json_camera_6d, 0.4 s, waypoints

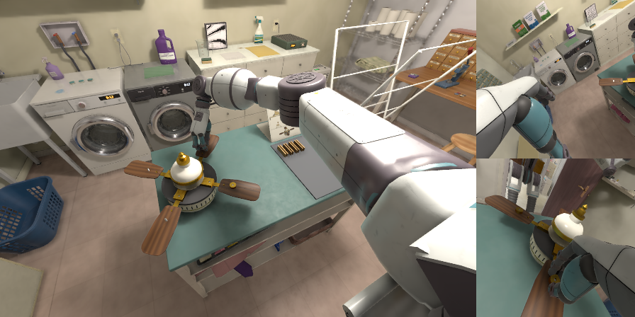R -157 -65 844, 1 69 73, -34 68 -64, 13, tips 21 41 153, 35 75 155, 9 75 154. L -591 46 131, 0 69 72, 42 66 -63, 119, tips 21 14 152, 30 -130 154, 6 -130 154. Base. Head -25 46. Camera 684, 0 -69 -72
{"right": {"position": [-0.157, -0.065, 0.844], "rotation": [0.939, 0.243, -0.244, -0.344, 0.685, -0.642], "gripper": 0.013, "thumb": [0.021, 0.041, 0.153], "index": [0.035, 0.075, 0.155], "middle": [0.009, 0.075, 0.154]}, "left": {"position": [-0.591, 0.046, 0.131], "rotation": [0.906, -0.305, 0.292, 0.423, 0.655, -0.626], "gripper": 0.119, "thumb": [0.021, 0.014, 0.152], "index": [0.030, -0.130, 0.154], "middle": [0.006, -0.130, 0.154]}, "base": [0.000, 0.000, 0.000], "head": [-0.437, 0.804]}

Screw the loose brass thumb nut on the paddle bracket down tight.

{"right": {"position": [-0.156, -0.065, 0.844], "rotation": [0.390, 0.670, -0.632, -0.921, 0.285, -0.266], "gripper": 0.000, "thumb": [0.024, 0.064, 0.145], "index": [0.031, 0.060, 0.150], "middle": [0.009, 0.064, 0.149]}, "left": {"position": [-0.591, 0.046, 0.132], "rotation": [0.906, -0.304, 0.294, 0.423, 0.655, -0.627], "gripper": 0.119, "thumb": [0.021, 0.014, 0.152], "index": [0.030, -0.130, 0.154], "middle": [0.006, -0.130, 0.154]}, "base": [0.000, 0.000, 0.000], "head": [-0.436, 0.804]}
